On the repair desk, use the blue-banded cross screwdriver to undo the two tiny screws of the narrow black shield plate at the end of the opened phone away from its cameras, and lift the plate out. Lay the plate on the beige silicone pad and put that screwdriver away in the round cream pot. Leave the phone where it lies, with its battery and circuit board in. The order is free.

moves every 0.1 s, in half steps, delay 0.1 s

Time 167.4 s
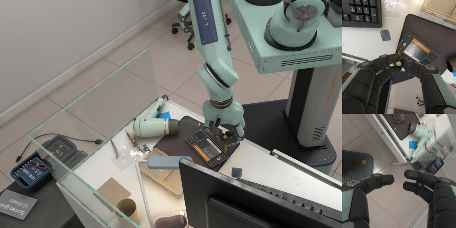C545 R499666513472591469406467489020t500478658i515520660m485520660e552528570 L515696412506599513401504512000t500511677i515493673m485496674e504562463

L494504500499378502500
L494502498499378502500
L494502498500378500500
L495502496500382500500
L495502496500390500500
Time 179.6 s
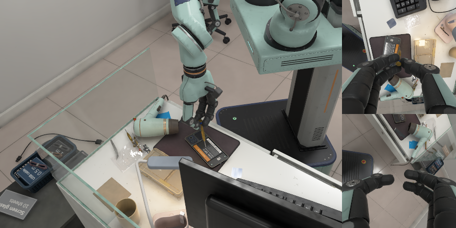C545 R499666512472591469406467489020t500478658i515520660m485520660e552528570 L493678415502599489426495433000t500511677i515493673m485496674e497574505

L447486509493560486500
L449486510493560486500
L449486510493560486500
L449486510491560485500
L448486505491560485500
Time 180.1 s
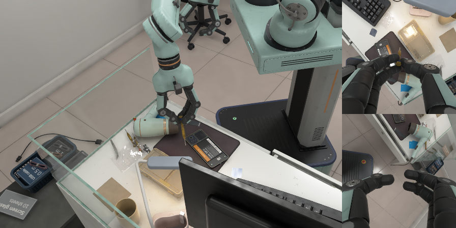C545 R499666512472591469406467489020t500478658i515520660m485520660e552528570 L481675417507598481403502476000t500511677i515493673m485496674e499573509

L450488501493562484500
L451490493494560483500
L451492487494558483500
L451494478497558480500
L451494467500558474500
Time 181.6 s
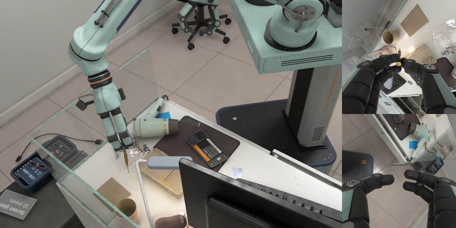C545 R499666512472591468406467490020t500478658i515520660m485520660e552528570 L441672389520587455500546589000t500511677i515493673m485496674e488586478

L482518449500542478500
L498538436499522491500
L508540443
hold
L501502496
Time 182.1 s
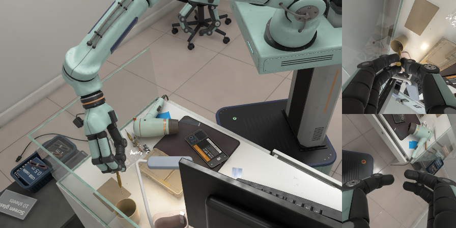C545 R499666512472591468406467489020t500478658i515520660m485520660e552528570 L439678376520585451527543586000t500511677i515493673m485496674e487592469

hold
L500500500500500500500
hold
hold
L504520489
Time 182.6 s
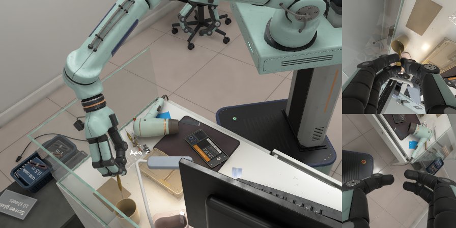C545 R499666512472591469406467489020t500478658i515520660m485520660e552528570 L439679376519585451527544586000t500511677i515493673m485496674e487592468

L507542477
L508556471
L503552475
L502548479
L501544481
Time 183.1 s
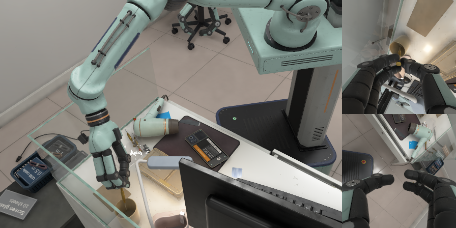C545 R499666512472591469406467489020t500478658i515520660m485520660e552528570 L440688371520585451527544586000t500511677i515493673m485496674e486599464

L503536482
L503528488
L500514494
hold
hold
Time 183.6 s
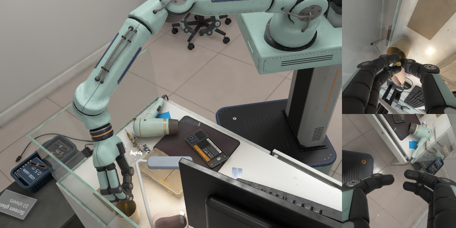C545 R499666513472591469406467489020t500478658i515520660m485520660e552528570 L440697367520585451527544586000t500511677i515493673m485496674e485605460

hold
Lt500499499i500505498
Lt500499500i500501500
Lt500501500i500499500m500499500
hold
Lt500500499i500499500m500498500
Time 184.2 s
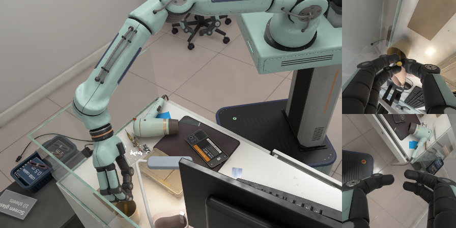C545 R499666513472591469406467489020t500478658i515520660m485520660e552528570 L440697367519585451527544586000t500514678i515492673m485495674e485605460

Lt500500499m500498500
Lt500504499i500495500m500494500
Lt500508499i500489502m500492502
Li500488504m500491504
Lt500504500m500493504
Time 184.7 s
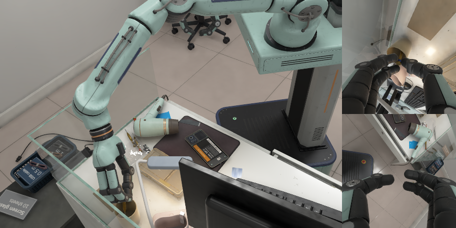C545 R499666513472591469406467489020t500478658i515520660m485520660e552528570 L440697367519585451527544586006t500517676i515486674m485490674e485605460

Lt500500501i500497502m500495502
Lt500499500i500500501m500497501
Li500501501
Lt500499500i500502501
Li500503500
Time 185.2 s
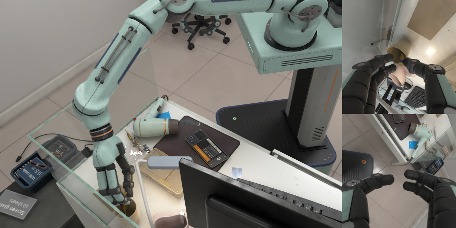C545 R499666513472591469406467489020t500478658i515520660m485520660e552528570 L440697367519585451527544586017t500521676i515479678m485482678e485605460

Lt500502500i500499500m500496500
Lt500506500i500495500m500493500
Li500495500
hold
L501498503
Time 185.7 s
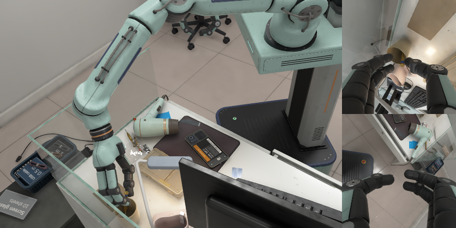C545 R499666513472591469406467489020t500478658i515520660m485520660e552528570 L440697367519585451527544586027t500526677i515476678m485476678e485605460

L500484511
L499466519
L493454527
L488448534
L482440551
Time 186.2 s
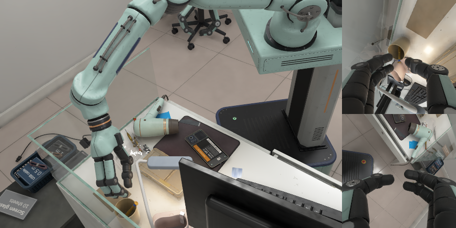C545 R499666513472591469406467489020t500478658i515520660m485520660e552528570 L439688372519585451527544586028t500526677i515476678m485475678e485598465

L482430566500496500500
L493436586501480509500e506454565
L509448594503462520500e511450575
L521460597502454527500
L532466597502452527500
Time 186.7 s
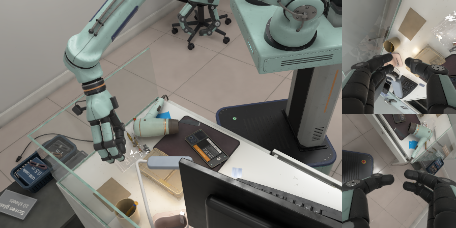C545 R499666513472591469406467490020t500478658i515520660m485520660e552528570 L438675391518587454507545589028t500526677i515475678m485475678e487588478

L547478588503450525500
L559492573505446526500
L571508554506440524500
L580516543506438522500
L585524536506438522500
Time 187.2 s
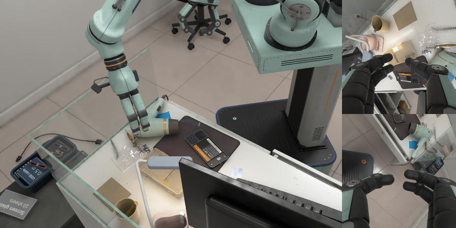C545 R499666513472591469406467489020t500478658i515520660m485520660e552528570 L455673412516593467450536578028t500526677i515475678m485475678e496573498

L588524533506440522500
L589524531506440522500
L589524531506440524500e523478524
L589526531506440524500
L583524529504444521500
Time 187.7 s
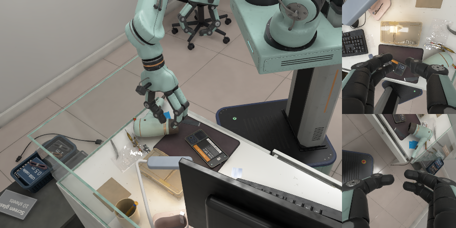C545 R499666512472591469406467489020t500478658i515520660m485520660e552528570 L475679420510597478413519545028t500526677i515475678m485475678e501567504

L553514519504464512500
L521504506
L502500501
L498500499501500498500
hold
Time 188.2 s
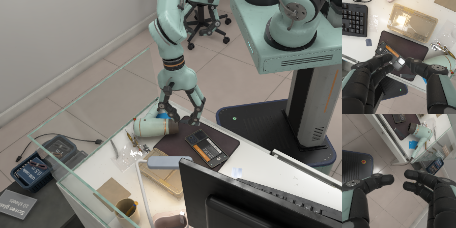C545 R499666513472591469406467489020t500478658i515520660m485520660e552528570 L485681423507598482404511525028t500526677i515475678m485475678e504564506

hold
Lt500503501i500497501m500497501
Lt500518505i500481505m500481505
Lt500538506i500458505m500458505
Lt500552501i500449501m500449501
Lt500547495i500453495m500453495
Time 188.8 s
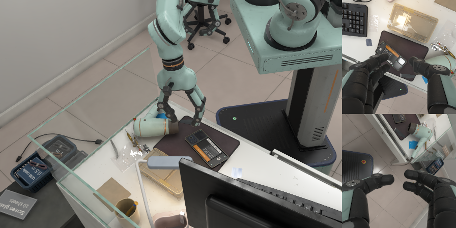C545 R499666513472591469406467489020t500478658i515520660m485520660e552528570 L484681423507598482404512525064t500543682i515457683m485457683e504564506

Lt500528495m500471494
Lt500514496i500486496
Lt500507498
hold
Lt500502498i500502500m500502500
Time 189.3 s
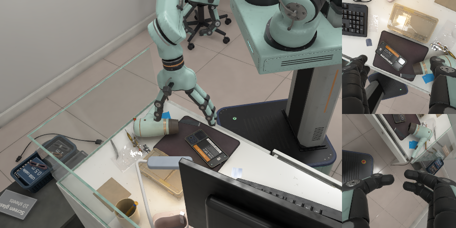C545 R499666513472591469406467489020t500478658i515520660m485520660e552528570 L484681423507598482404512525152t500591677i515411678m485410678e504564506

Lt500488504i500518505m500519505
Lt500476508i500519505
Lt500476508i500519505m500519505
Lt500480505i500519503m500519503
Lt500488502i500519502m500519502
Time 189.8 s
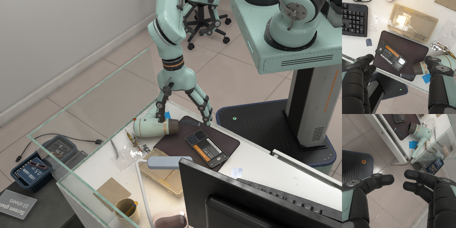C545 R499666513472591469406467489020t500478658i515520660m485520660e552528570 L484681423507598482404512525122t500573683i515428683m485428683e504564506

Lt500491501i500519502m500519502
Lt500492500i500518500m500519500
Lt500492500i500515499m500515499
Lt500492500m500511499
Lt500491499i500508498m500508498
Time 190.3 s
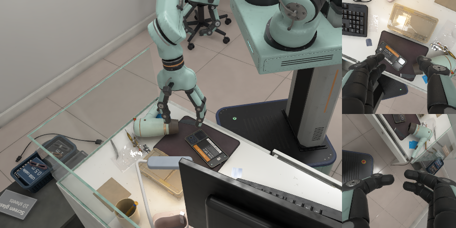C545 R499666513472591469406467489020t500478658i515520660m485520660e552528570 L484681423507598482404512525075t500556685i515458685m485458684e504564506

Lt500491498i500507498m500507498
Lt500491498i500506498m500506498
L503500499500498500500t500510495i500492492m500491492
L514506497501488503500t500518493i500494488m500493488
L525512491504478506500t500513494i500497484m500497484
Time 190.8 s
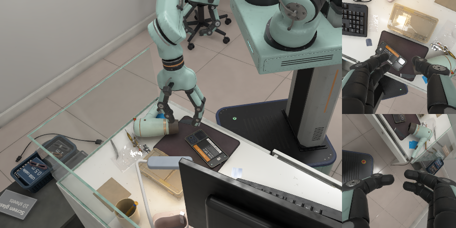C545 R499666513472591469406467489020t500478658i515520660m485520660e552528570 L485681423507598483404511524065t500551682i515463679m485463679e504564505

L530516489504472506500t500502496i500505484m500505484
L533516487504472506500t500493499i500508489m500508489
L532516489504472506500t500490499i500509494m500509494
L532516489506472507500t500489496i500510498m500510498
L532518489506472507500t500489492i500510500m500510500
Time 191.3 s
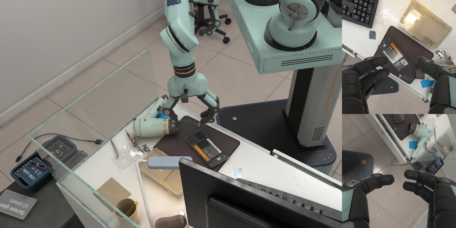C545 R499666513472591468406467489020t500478658i515520660m485520660e552528570 L493686420505599488400505500059t500552676i515470660m485470660e502564498

L531520487504472506500t500490488i500511500m500511500
L533522487505472504500t500491486i500505500m500505500
L533524487505474504500t500491490i500505500m500505500
L535528488505476504500t500490495i500503500m500503500
L535532488503478503500t500490499m500503500
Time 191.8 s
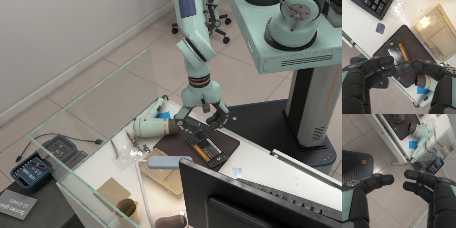C545 R499666513472591468406467490020t500478658i515520660m485520660e552528570 L501691418503600493403502477033t500536660i515481660m485480660e500565491

L535534488503478503500t500492500
L535534488503478503500t500493500
L533536487506478502500t500494499
L530536489506480502500t500494499
L528536490503480503500t500494500
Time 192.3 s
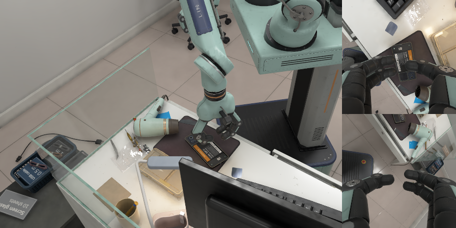C545 R499666513472591468406467489020t500478658i515520660m485520660e552528570 L510700414501600497409500458018t500524659i515483660m485483660e497569480

L525536493503482503500t500499499i500502499m500501499
L519534495502488501500t500498499i500503499m500503499
L515530495t500501500i500501500m500500501
L508528497t500498500i500501500m500501500
L504530500t500498501i500498501m500499501
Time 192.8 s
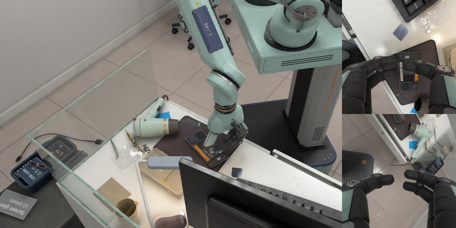C545 R499666512472591468406467489020t500478658i515520660m485520660e552528570 L515709412500600500415500447012t500520658i515485659m485485660e494575470

L503530499m500499500
L500528500
L500518500
hold
hold
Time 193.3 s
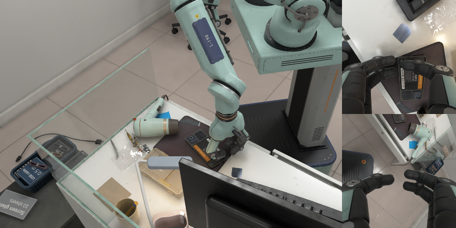C545 R499666512472591469406467489020t500478658i515520660m485520660e552528570 L516716412500600500415500447011t500518659i515483660m485484660e491581467

hold
L500508500e494512500
L498516499e492518499
L498514499e495514496
L500508500e497508497
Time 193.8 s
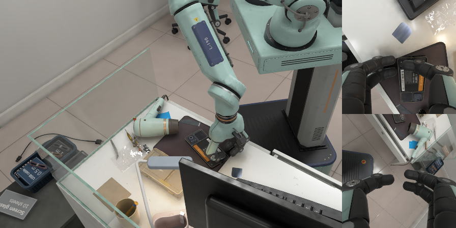C545 R499666513472591469406467490020t500478658i515520660m485520660e552528570 L516718412500600500415500447012t500518659i515483660m485484660e491583467

L500504500e499504497
Le498504499
L500500500
Lt500501500
hold
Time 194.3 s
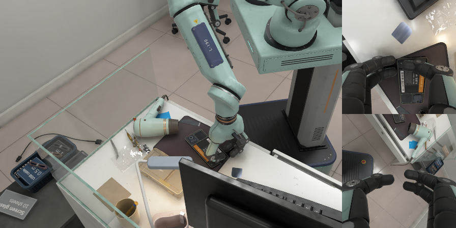C545 R499666513472591469406467490020t500478658i515520660m485520660e552528570 L516719412500600500415500447012t500518658i515483660m485484660e490584467

Lt500497500i500504500m500504500
Lt500495500i500505500m500505500
Li500505500m500505500
Lt500501500i500505500m500505500
Lt500501499i500501499m500501499
Lt500498498i500502498m500502498
Lt500496498
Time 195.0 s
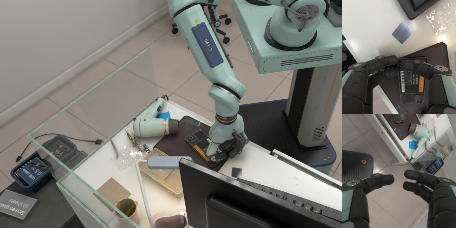C545 R499666513472591469406467489020t500478658i515520660m485520660e552528570 L516719412500600500415500447005t500516659i515489661m485489661e490584467

hold
Li500502499m500502499
Lt500499500
Lt500499500
Lt500499500i500502500m500502500
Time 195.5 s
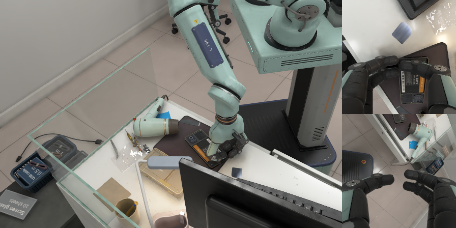C545 R499666513472591469406467489020t500478658i515520660m485520660e552528570 L516719412500600500415500447000t500511657i515491659m485490659e490584467

Lt500499500
Lt500499500
Lt500499500i500501500m500503499
Lt500499500i500501500
L500500500499498502500t500499500i500501500
L500500500499500504500t500499500i500501500
L502500501498500506500t500499500i500501500
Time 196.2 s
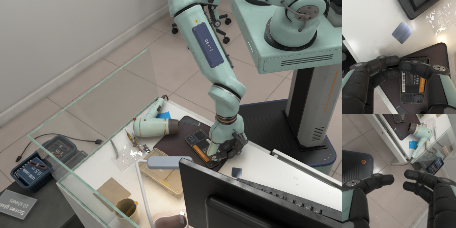C545 R499666513472591469406467489020t500478658i515520660m485520660e552528570 L516719412499600500415499447000t500510657i515492659m485492659e490584466

L502500501495500507500t500499500i500501500m500501500
L502500501495500507500t500499500i500501500
L502498501495500507500t500499500i500501500m500501500
Li500501500m500501500
L500496500t500499500i500501500
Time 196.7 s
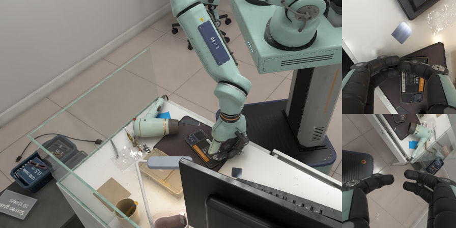C545 R499666513472591469406467489020t500478658i515520660m485520660e552528570 L516719412493600496416492447000t500509657i515493659m485493659e491583466

L497492501m500501500
L499484502t500499500i500501500
L502484501m500502500
L500490500
Lt500499499i500502499
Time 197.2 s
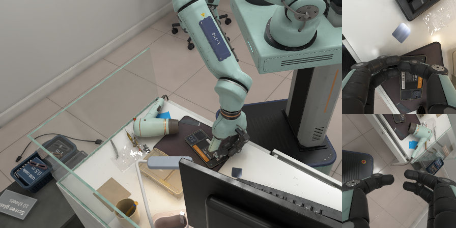C545 R499666513472591469406467489020t500478658i515520660m485520660e552528570 L516716412493600496416492447000t500509657i515494659m485494659e492580467

Lt500499500i500501500m500501500
Lt500500501m500499500
Li500500501
L499498497t500507502i500492503m500492503
L495498496501500498500t500518506i500482507m500478508
L493498495503500497500t500530509i500470509m500469509
L495498496503502497500t500525507i500473506m500473506
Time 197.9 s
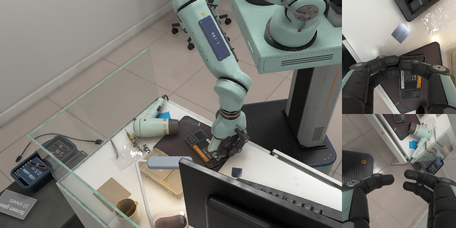C545 R499666513472591469406467489020t500478658i515520660m485520660e552528570 L515716412494600496416493447006t500515660i515487663m485486663e492580467

L495496496501502496500t500516504i500482503
L495496496501500496500m500493501
L493498497501500496500
L494498498501500496500
L494498498503500497500i500499500
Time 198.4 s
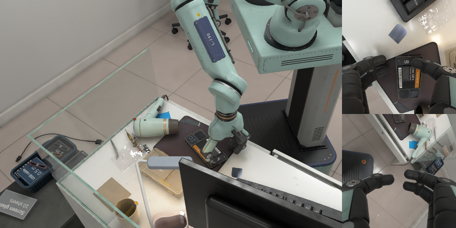C545 R499666513472591469406467489020t500478658i515520660m485520660e552528570 L514715411497600498415497447058t500541668i515460669m485460669e492580467

L493496495503502497500t500501499
L493498495501502496500t500501500
L495498496501500496500
L494498498501500496500
L495496496501500496500
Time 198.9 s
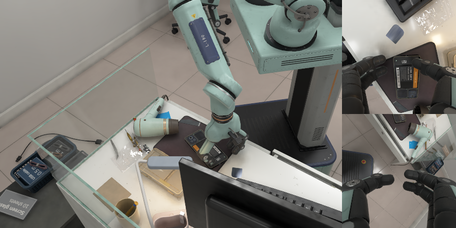C545 R499666513472591469406467489020t500478658i515520660m485520660e552528570 L512715410500600500415500448060t500542668i515460669m485459669e491581467

L493498495503502497500
L493498495503502497500
L494502498501500496500
L496504499501500496500
L496506499
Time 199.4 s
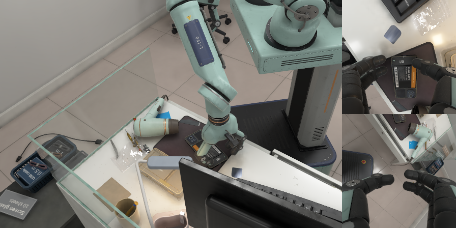C545 R499666512472591469406467489020t500478658i515520660m485520660e552528570 L511714409504600502414504448060t500542668i515460669m485459669e491582468

L499506497
L500506500
hold
L502502501
hold
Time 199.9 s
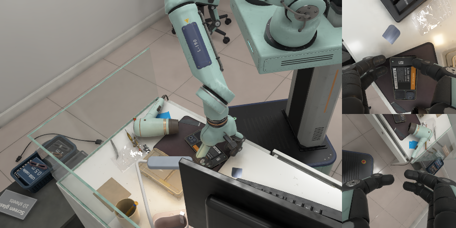C545 R499666513472591469406467489020t500478658i515520660m485520660e552528570 L510716409504600503414505449060t500542668i515460669m485459669e490584467

hold
hold
hold
hold
hold
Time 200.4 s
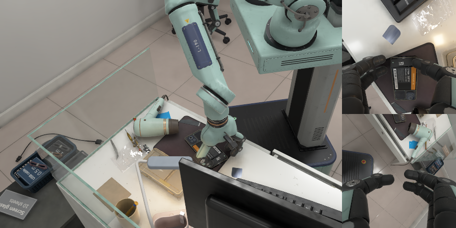C545 R499666513472591469406467489020t500478658i515520660m485520660e552528570 L511716409504600503414505449060t500542668i515460669m485459669e490584467

hold
L500502500
hold
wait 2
L501500503
L505500504
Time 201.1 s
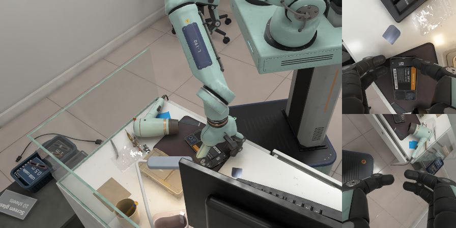C545 R499666513472591469406467489020t500478658i515520660m485520660e552528570 L511716409504600503414505449060t500542668i515460669m485459669e490584467

L507500505
L507502505
L507502505
L509502506t500499499
L512502507
